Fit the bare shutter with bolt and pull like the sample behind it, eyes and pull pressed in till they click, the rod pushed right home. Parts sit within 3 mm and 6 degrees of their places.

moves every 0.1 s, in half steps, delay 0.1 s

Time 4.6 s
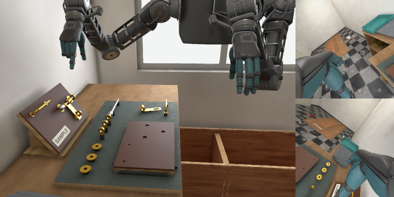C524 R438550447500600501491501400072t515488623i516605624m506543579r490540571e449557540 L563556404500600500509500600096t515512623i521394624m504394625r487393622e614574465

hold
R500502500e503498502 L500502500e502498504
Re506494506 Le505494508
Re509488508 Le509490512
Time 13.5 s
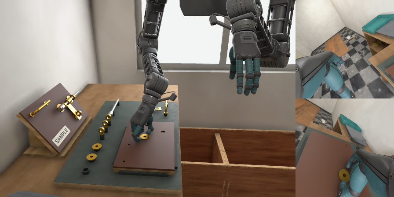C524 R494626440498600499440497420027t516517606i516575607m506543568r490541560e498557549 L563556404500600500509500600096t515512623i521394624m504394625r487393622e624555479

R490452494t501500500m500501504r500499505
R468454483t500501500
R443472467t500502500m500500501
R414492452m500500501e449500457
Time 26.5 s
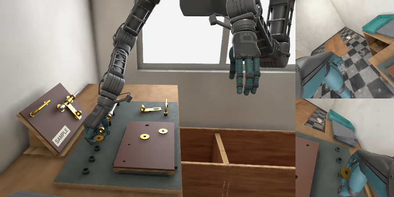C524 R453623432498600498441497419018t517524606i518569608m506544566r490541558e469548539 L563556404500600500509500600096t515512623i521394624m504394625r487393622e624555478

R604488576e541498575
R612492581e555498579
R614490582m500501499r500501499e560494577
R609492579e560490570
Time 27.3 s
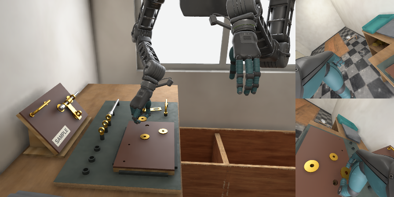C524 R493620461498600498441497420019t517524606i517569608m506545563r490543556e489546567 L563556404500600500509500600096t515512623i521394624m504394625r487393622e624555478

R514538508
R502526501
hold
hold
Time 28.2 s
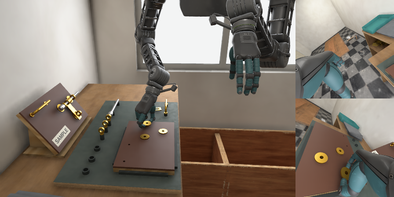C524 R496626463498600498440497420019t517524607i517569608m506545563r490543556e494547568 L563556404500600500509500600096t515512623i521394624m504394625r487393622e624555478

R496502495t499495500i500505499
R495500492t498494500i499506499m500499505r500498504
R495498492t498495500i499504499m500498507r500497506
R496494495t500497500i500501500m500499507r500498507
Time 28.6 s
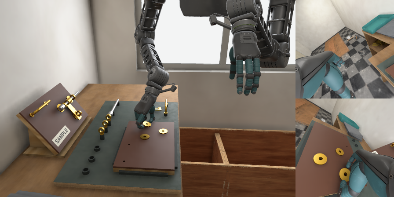C524 R496626462498600498440497420027t515518606i516576607m506544566r490542558e494547567 L563556404500600500509500600096t515512623i521394624m504394625r487393622e624555478

R495474497t501498500i500499500m500500506r500499505
R491456499500504500500t501500500m500501504r500500504
R474454500500516500500t501502500m500501503
R455464500501530498500
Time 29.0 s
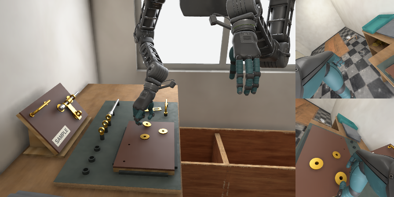C524 R494620462498600498438497421029t516516607i516575607m506543573r490540565e493546568 L563556404500600500509500600096t515512623i521394624m504394625r487393622e624555478

R436476498501544498500m500500501e526514488
R422484497501554498500e533524478
R412488498501560498500e530528467
R408488500503564499500e503528457
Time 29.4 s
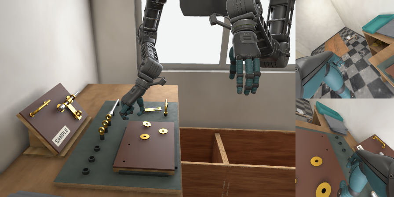C524 R480615461499600499416499445027t516518607i516575607m506544574r490540566e497549566 L563556404500600500509500600096t515512623i521394624m504394625r487393622e624555478

R407488499502564501500e494526449
R409490498502560501500e490526447
R424494498501552498500e487520449
R436502498501544498500e482516453
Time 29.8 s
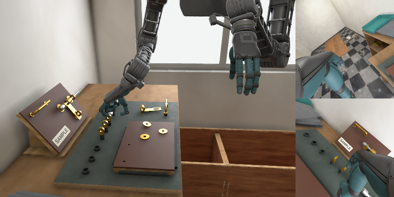C524 R462613461499600501401500486027t516518607i516575607m506544574r490540566e498554556 L563556404500600500509500600096t515512623i521394624m504394625r487393622e624555478

R449524499500534500500e492514460
R465548500502524501500
R486552501
R496540500500504500500
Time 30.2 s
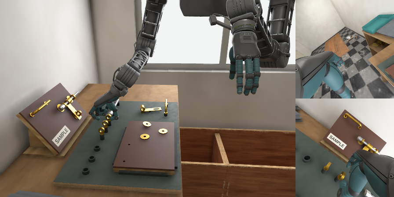C524 R453620461500600502400500508027t516518607i516575607m506544574r490540566e496557548 L563556404500600500509500600096t515512623i521394624m504394625r487393622e624555478

R499522502
hold
hold
hold
R502500501500498500500t500505499i500495500
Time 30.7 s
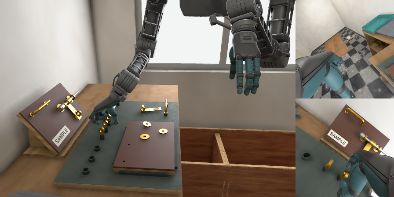C524 R452623461500600501400500509027t516518607i516575607m506544574r490540566e497558546 L563556404500600500509500600096t515512623i521394624m504394625r487393622e624555478

hold
Rt500504500i500495500
Ri500495500
Ri501495500
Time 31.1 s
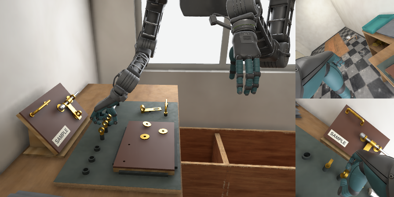C524 R453623461500600501400500508019t516523606i517570607m506544574r490540566e497558547 L563556404500600500509500600096t515512623i521394624m504394625r487393622e624555478

Rt501503500i501495500
Rt501503500i501495500
Rt501504500i500495500
Rt500504500i500495500
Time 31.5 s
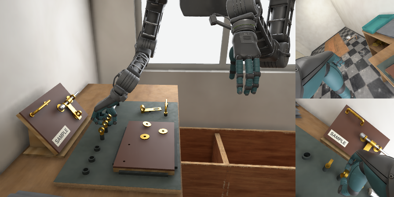C524 R453623461500600501400500508014t517526607i518564608m506544574r490540566e497558547 L563556404500600500509500600096t515512623i521394624m504394625r487393622e624555478

Rt500501499i500498499
Rt500506497i501494496m500500497r500500498
Rt501511495i502490494r500500497
Rt501511496i502489495m500500497r500500497
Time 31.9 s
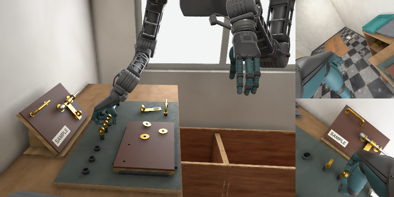C524 R453623461500600501400500508011t517528606i518562607m506544572r490540565e497558547 L563556404500600500509500600096t515512623i521394624m504394625r487393622e624555478

R500496500t501512496i502487495m500500497r500500497
R500478500m500500497r500500497
R500458500t501511495m500500497
R503442499i503487493m500500497r500501497
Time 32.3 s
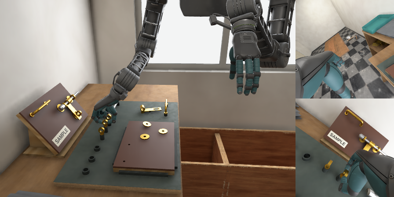C524 R453621461500600501400500508010t517529607i518562608m506544569r490540561e497558547 L563556404500600500509500600096t515512623i521394624m504394625r487393622e624555478

R510436499e493494507
R536448494m500500497r500501497e502498504
R564464488e511504497
R599486481e508506491
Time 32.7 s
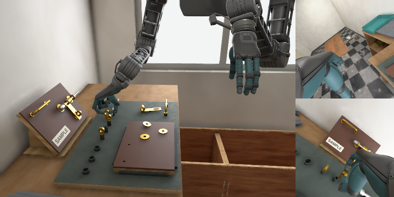C524 R455610461500600501400500508009t518529607i519563609m506544566r490541558e496557549 L563556404500600500509500600096t515512623i521394624m504394625r487393622e624555478

R621500478m500501498r500501499e510508483
R634508477e509510475
R640510476e525514466
R635510475e546516463
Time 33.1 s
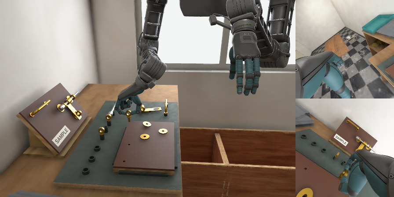C524 R482609456500600501400500508010t518529607i519563609m506545563r490542556e499559546 L563556404500600500509500600096t515512623i521394624m504394625r487393622e624555478

R630510477e561516462
R613508480e556512466
R589510485
R558518489
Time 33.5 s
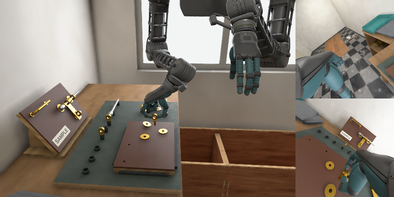C524 R507611452500600501400499508010t518529607i519563609m506545563r490542556e509561538 L563556404500600500509500600096t515512623i521394624m504394625r487393622e624555478

R532526494
R511520497
hold
hold
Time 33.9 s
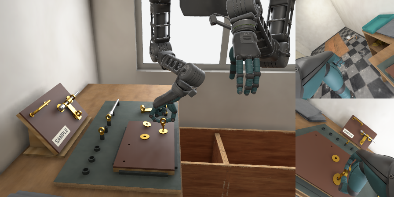C524 R513615451500600501400500508010t518529607i519563609m506545563r490542556e514562536 L563556404500600500509500600096t515512623i521394624m504394625r487393622e624555478

hold
R499500502499504502500
R501502503494508506500
R502506504494508506500
R503510502
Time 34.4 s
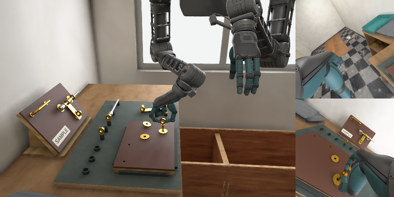C524 R513615451497600499401498511010t518529607i519563609m506545563r490542556e514562536 L563556404500600500509500600096t515512623i521394624m504394625r487393622e624555478

R500512500
R498512499
R500512500
R500512500
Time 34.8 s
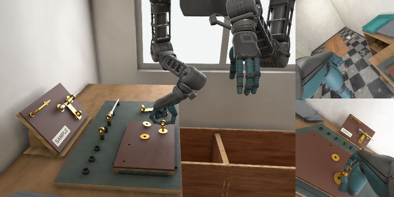C524 R513617451497600498401497512010t518529607i519563609m506545563r490542556e515562536 L563556404500600500509500600096t515512623i521394624m504394625r487393622e624555478

R500512500
R500512500
R500512500
R500510500
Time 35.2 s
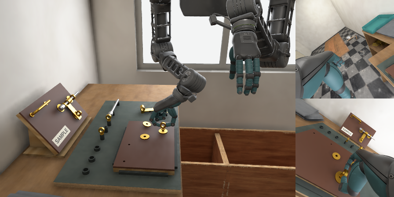C524 R513620451497600498401497512010t518529607i519563609m506545563r490542556e515562536 L563556404500600500509500600096t515512623i521394624m504394625r487393622e624555478

R500508500
hold
hold
hold
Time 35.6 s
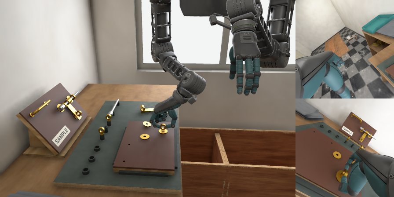C524 R513621451497600498401497512010t518529607i519563609m506545563r490542556e515562536 L563556404500600500509500600096t515512623i521394624m504394625r487393622e624555478

Rt501507497i501491495
Rt500502499i500498499
R500500500500498500500t500498500i500501500
Rt500496500i500503500
Rt499493499i499507499m500500501r500500501
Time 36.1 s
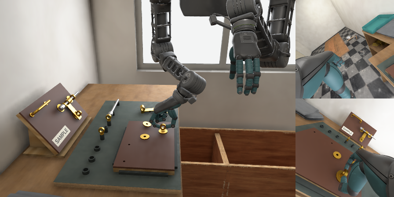C524 R513621451497600498401497512011t518529607i519564609m506545563r490542556e515562536 L563556404500600500509500600096t515512623i521394624m504394625r487393622e624555478

R500498500t499492500i499508499m500499505r500499505
R500488500504498498500t499497500i498505499m500498507r500498506
R498478499505494496500i498501500m500499507r500498506
R497476498505494496500t500502500m500500506r500499505
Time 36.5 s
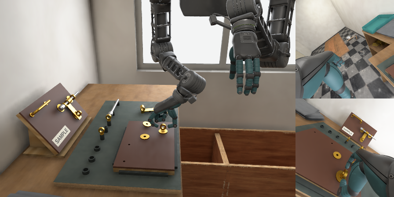C524 R513621451497600499401498511022t517521607i518572608m506543567r490541561e515562536 L563556404500600500509500600096t515512623i521394624m504394625r487393622e624555478

R494482499
R497490498501500498500
R498496499m500500501r500500501
hold
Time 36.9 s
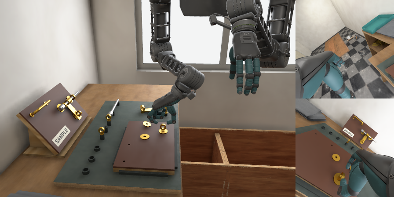C524 R512617451499600501400499508020t517523607i517571608m506543573r490540565e514562536 L563556404500600500509500600096t515512623i521394624m504394625r487393622e624555478

hold
R480500502e483500501
R464500501
R465510504
R485520505
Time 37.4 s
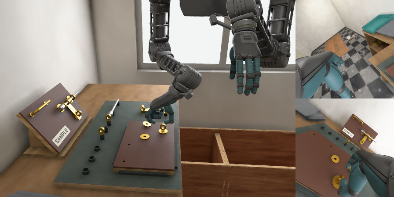C524 R509617451500600501400499508020t517523607i517571608m506543574r490540566e512562536 L563556404500600500509500600096t515512623i521394624m504394625r487393622e624555478

R499528506
R500534512
R497532512
R496530514503500502500t502498504
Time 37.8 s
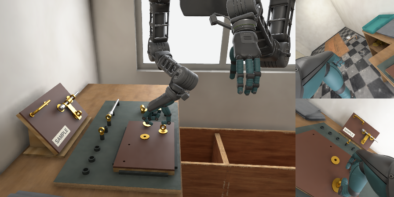C524 R508618451501600500400501508018t516524603i517571608m506543574r490540566e511562537 L563556403500600500509500600096t515512623i521394624m504394625r487393622e624555478

R494530513t502497505
R494530513t502496505
R493526512t502496506
R493508507t502495506
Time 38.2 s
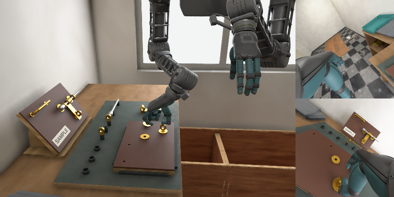C524 R508619451502600500400502508018t516525603i517571608m506543574r490540566e511562538 L563556403500600500509500600096t515512623i521394624m504394625r487393622e624555479

R489486503t502495507
R478468498
R463458496
R433468494t499502498e461496502
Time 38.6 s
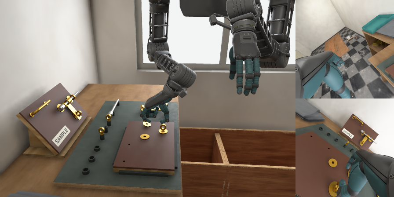C524 R505615451501600502400501508023t518520610i517571608m506543574r490540566e510562537 L563556404500600500509500600096t515512623i521394624m504394625r487393622e624555478

R406488496t499503497e449494504
R384498494e444492503
R373500492t500501498e445490501
R369502492e443488498
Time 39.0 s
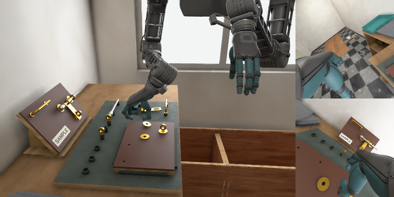C524 R485612450500600502400500508020t517522607i517571608m506543574r490540566e501561538 L563556404500600500509500600096t515512623i521394624m504394625r487393622e624555478

R369502492e444488496
R382502493e452488494
R400508495e460490492
R430530495
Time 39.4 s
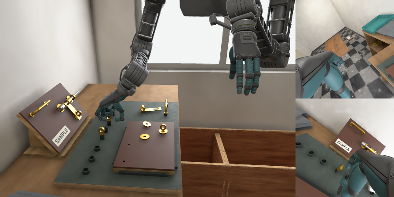C524 R459612448500600502400500508020t517523606i517571608m506543574r490540566e490559537 L563556404500600500509500600096t515512623i521394624m504394625r487393622e624555478

R455552496
R481556500
R494544501
R500524500
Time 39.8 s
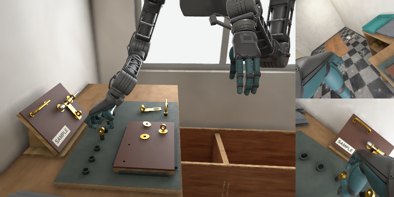C524 R451621448500600502400500508020t517523606i517571608m506543574r490540566e487558535 L563556404500600500509500600096t515512623i521394624m504394625r487393622e624555478

hold
hold
hold
R502500501t500504500i500495499
R502500501500498500500
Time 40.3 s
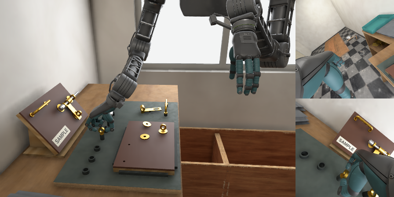C524 R451623448500600502400500508020t517523606i517571608m506543574r490540566e488558534 L563556404500600500509500600096t515512623i521394624m504394625r487393622e624555478

Rt500504500i501495500
Ri500495500
Rt500502500i500495500
Rt500502500i500497500
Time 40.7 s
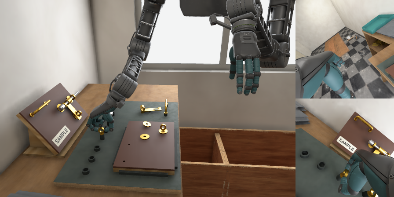C524 R451623448500600502400500507012t517527606i517565608m506543574r490540566e488558535 L563556404500600500509500600096t515512623i521394624m504394625r487393622e624555478

Rt500502499i500497498r500500499
Rt501507497i502493496m500500497r500500497
Rt501511495i502489494
R500498500m500500497r500500497
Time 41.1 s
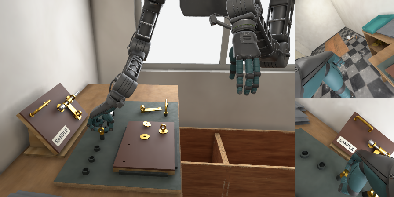C524 R451623448500600502400500507011t517528606i518563607m507543573r490540565e488558535 L563556404500600500509500600096t515512623i521394624m504394625r487393622e624555478

R500480500t501511496i502488495m500500497r500500497
R500460500m500500497
R501444498m500500497r500500497e489494507
R508440498t501511495i502487494m500500497e490494505
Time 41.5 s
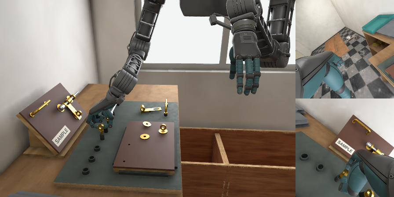C524 R451618448500600501400500507009t517529606i518563608m507543568r490540561e488558535 L563556404500600500509500600096t515512623i521394624m504394625r487393622e624555478

R531446496m500500497r500501497e502500501
R561462493e519508495
R593486487m500501498r500501498e535514489
R614504483e547516482
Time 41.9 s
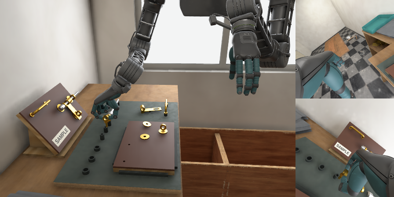C524 R457609447500600501400500507009t518530606i518563608m507543565r490541558e488558536 L563556404500600500509500600096t515512623i521394624m504394625r487393622e624555478

R625512481500502500500e554518477
R623512480m500501498r500501499e556516474
R608512482e551512475
R587512485
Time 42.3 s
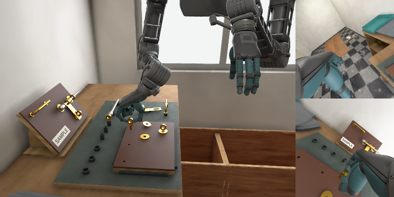C524 R484610443500600501400500508010t518530606i518563608m507545563r490542556e498561532 L563556404500600500509500600096t515512623i521394624m504394625r487393622e624555478

R555520491
R528524496
R510518499
hold
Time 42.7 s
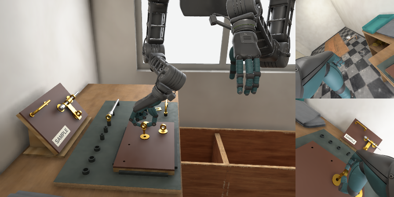C524 R495614441500600501400500508010t518530606i518563608m507545562r490542556e505563529 L563556404500600500509500600096t515512623i521394624m504394625r487393622e624555478

hold
hold
R499502502498500499500
R499504502496500500500
R501506503496500500500
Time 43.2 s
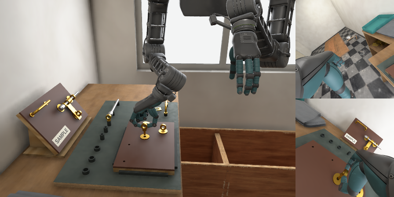C524 R495615441500600501400500508010t518530606i518563608m507545562r490542556e505563529 L563556404500600500509500600096t515512623i521394624m504394625r487393622e624555478

R502508501
R500512500e491500499
R500512500e487500499
R497512501e489498498
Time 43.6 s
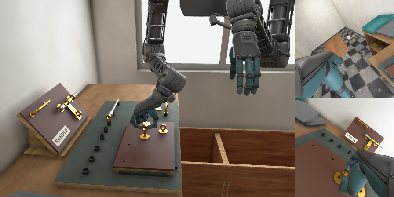C524 R495617441500600499400500508010t518530606i518563608m507545562r490542556e505562530 L563556404500600500509500600096t515512623i521394624m504394625r487393622e624555478

R500512500e494498499
R501512498e492498498
R501512498e492500498
R500512500e494500499
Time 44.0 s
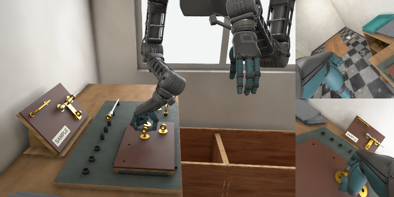C524 R495619441500600499400500508010t518530606i518563608m507545562r490542556e503562529 L563556404500600500509500600096t515512623i521394624m504394625r487393622e624555478

R500512500e494500499
R500508500e494500499
hold
hold
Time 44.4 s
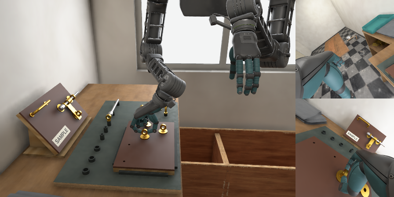C524 R495621441500600499400500508010t518530607i518563608m507545562r490542556e502562529 L563556404500600500509500600096t515512623i521394624m504394625r487393622e624555478

Rt500510495i502488494r500501500
R500500500500498500500t500505498i501494498e485496498
Rt500499500i500501500r500499500e484496499
Rt500497500i500502500r500499500
Rt500495501i500504499
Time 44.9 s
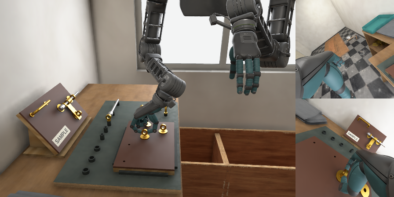C524 R495621441500600499400500507011t518529607i517564609m507545562r490543556e499562528 L563556404500600500509500600096t515512623i521394624m504394625r487393622e624555478

R500498500t499492501i499507499m500499504r500499503
R500488500502502501500t499495499m500499506r500499505
R500478500504502500500t499499499i499503500m500500506r500498506
R497476498t500501499m500500506r500499506
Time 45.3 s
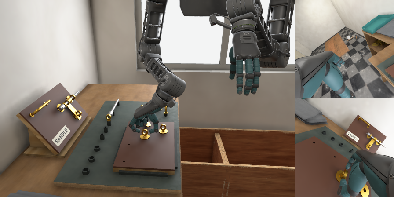C524 R495621441500600499400500508021t517522607i517571608m507544566r490541559e500562528 L563556404500600500509500600096t515512623i521394624m504394625r487393622e624555478

R493482496503500499500m500500505r500500505
R494490499m500499505r500500503
hold
Rr500500501
